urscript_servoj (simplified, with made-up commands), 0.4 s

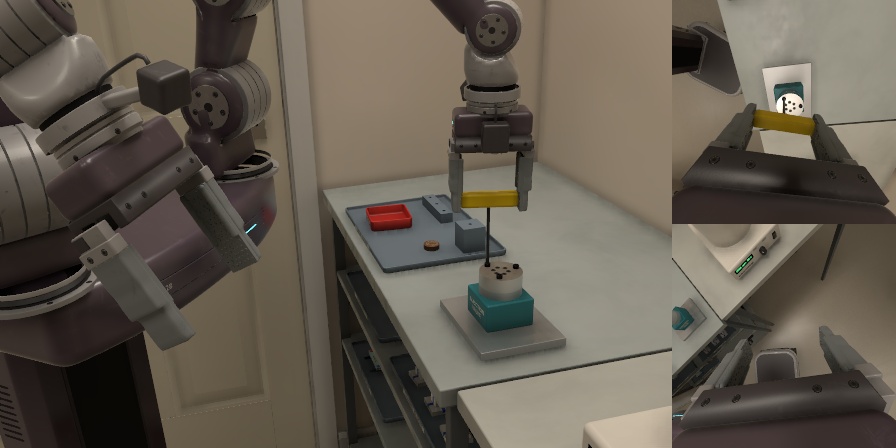R joints 27 -19 7 144 39 30 118, 322 -245 280, 47 11 -87, 8 -99 -8, 94. L joints 7 11 28 97 0 44 -77, 425 235 183, -1 0 -100, 94 34 -1, 75. Torso joints 697. Base. Camera 601 -594 503, -41 83 -38, 91 41 -7
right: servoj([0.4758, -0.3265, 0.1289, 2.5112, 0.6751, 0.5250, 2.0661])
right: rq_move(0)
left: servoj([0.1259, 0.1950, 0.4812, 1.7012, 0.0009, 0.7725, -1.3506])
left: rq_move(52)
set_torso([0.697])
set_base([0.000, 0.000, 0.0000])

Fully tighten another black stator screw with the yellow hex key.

right: servoj([0.4754, -0.3257, 0.1287, 2.5104, 0.6743, 0.5252, 2.0673])
left: servoj([0.1295, 0.2074, 0.4795, 1.6896, 0.0066, 0.7733, -2.0273])
left: rq_move(79)
set_base([0.000, 0.000, -0.0001])
